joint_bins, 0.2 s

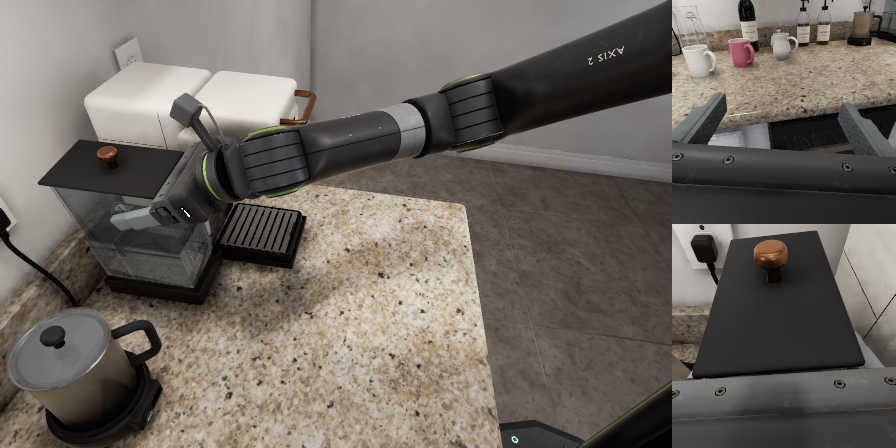R joints 10 50 78 -4 -49 -124, 573 -691 1115, 61 -67 -42, -71 -70 9, 86. L joints 14 34 58 -55 69 -111, 573 332 1045, 57 -82 -7, -82 -56 -13, 110. Torso joints 922. Camera 626 -221 1460, -47 -56 -69, -80 60 5

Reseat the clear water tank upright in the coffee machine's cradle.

127 128 126 126 131 130 176 128 128 128 128 128 128 255 128
